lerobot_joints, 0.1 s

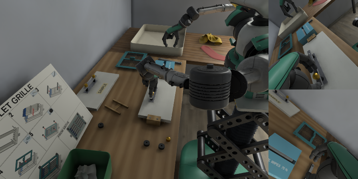R joints 72 104 -64 136 71 -56 41, 411 -342 155, 0 -1 -100, 100 0 0, 34, tips 14 23 124, 24 71 126, 7 72 126, -10 40 66, -21 39 60. L joints 110 51 -114 107 121 -46 -51, 446 88 79, -1 1 -100, 0 100 1, 33, tips 15 -23 124, 24 -70 125, 6 -71 126, -10 -40 66, -21 -39 59. Torso joints 224. Camera 334 862 638, 21 -79 -57, -97 -25 0
{"right_j1.pos": 72.0, "right_j2.pos": 104.4, "right_j3.pos": -63.9, "right_j4.pos": 136.4, "right_j5.pos": 70.8, "right_j6.pos": -56.0, "right_j7.pos": 41.4, "right_grip.pos": 35, "right_thumb_x.pos": 14.4, "right_thumb_y.pos": 22.5, "right_thumb_z.pos": 124.4, "right_index_x.pos": 24.1, "right_index_y.pos": 71.1, "right_index_z.pos": 125.7, "right_middle_x.pos": 6.7, "right_middle_y.pos": 71.5, "right_middle_z.pos": 125.6, "right_ring_x.pos": -9.6, "right_ring_y.pos": 40.4, "right_ring_z.pos": 65.9, "right_little_x.pos": -21.1, "right_little_y.pos": 39.1, "right_little_z.pos": 59.6, "left_j1.pos": 109.6, "left_j2.pos": 50.6, "left_j3.pos": -114.2, "left_j4.pos": 107.1, "left_j5.pos": 121.5, "left_j6.pos": -46.1, "left_j7.pos": -50.7, "left_grip.pos": 34, "left_thumb_x.pos": 14.9, "left_thumb_y.pos": -22.9, "left_thumb_z.pos": 124.4, "left_index_x.pos": 24.1, "left_index_y.pos": -70.3, "left_index_z.pos": 125.1, "left_middle_x.pos": 6.0, "left_middle_y.pos": -70.6, "left_middle_z.pos": 125.6, "left_ring_x.pos": -9.9, "left_ring_y.pos": -39.9, "left_ring_z.pos": 66.3, "left_little_x.pos": -21.1, "left_little_y.pos": -39.1, "left_little_z.pos": 59.2, "t1.pos": 224.0}

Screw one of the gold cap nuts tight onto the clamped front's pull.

{"right_j1.pos": 72.1, "right_j2.pos": 104.4, "right_j3.pos": -63.8, "right_j4.pos": 136.3, "right_j5.pos": 70.9, "right_j6.pos": -56.0, "right_j7.pos": 41.3, "right_grip.pos": 35, "right_thumb_x.pos": 14.5, "right_thumb_y.pos": 22.4, "right_thumb_z.pos": 124.4, "right_index_x.pos": 24.0, "right_index_y.pos": 71.1, "right_index_z.pos": 125.7, "right_middle_x.pos": 6.7, "right_middle_y.pos": 71.6, "right_middle_z.pos": 125.6, "right_ring_x.pos": -9.6, "right_ring_y.pos": 40.1, "right_ring_z.pos": 65.7, "right_little_x.pos": -20.9, "right_little_y.pos": 39.1, "right_little_z.pos": 59.7, "left_j1.pos": 120.3, "left_j2.pos": 51.7, "left_j3.pos": -126.1, "left_j4.pos": 116.0, "left_j5.pos": 107.9, "left_j6.pos": -32.1, "left_j7.pos": -21.2, "left_grip.pos": 34, "left_thumb_x.pos": 14.7, "left_thumb_y.pos": -23.1, "left_thumb_z.pos": 124.4, "left_index_x.pos": 24.2, "left_index_y.pos": -70.3, "left_index_z.pos": 125.2, "left_middle_x.pos": 5.9, "left_middle_y.pos": -70.6, "left_middle_z.pos": 125.6, "left_ring_x.pos": -9.9, "left_ring_y.pos": -39.7, "left_ring_z.pos": 65.6, "left_little_x.pos": -21.7, "left_little_y.pos": -38.9, "left_little_z.pos": 59.3, "t1.pos": 223.2}
